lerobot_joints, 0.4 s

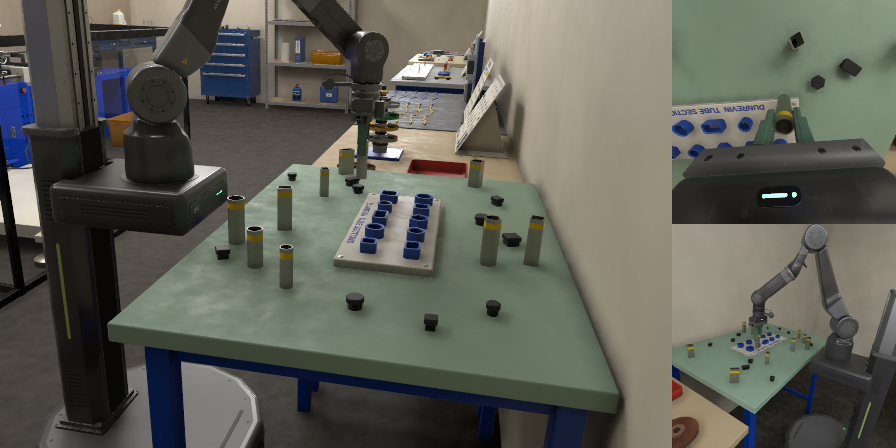R joints -31 37 95 0 48 31, 480 178 129, 0 0 -100, 0 100 0, 24. Torso joints 497. Base. Camera 664 -1194 431, -16 93 -33, 98 18 3
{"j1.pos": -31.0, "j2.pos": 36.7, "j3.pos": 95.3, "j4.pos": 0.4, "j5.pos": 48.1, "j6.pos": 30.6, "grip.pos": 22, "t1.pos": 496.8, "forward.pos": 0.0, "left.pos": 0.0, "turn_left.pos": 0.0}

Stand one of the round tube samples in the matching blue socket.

{"j1.pos": -19.0, "j2.pos": 38.3, "j3.pos": 91.4, "j4.pos": -0.1, "j5.pos": 50.4, "j6.pos": 19.0, "grip.pos": 1, "t1.pos": 496.8, "forward.pos": 0.0, "left.pos": -0.1, "turn_left.pos": 0.0}
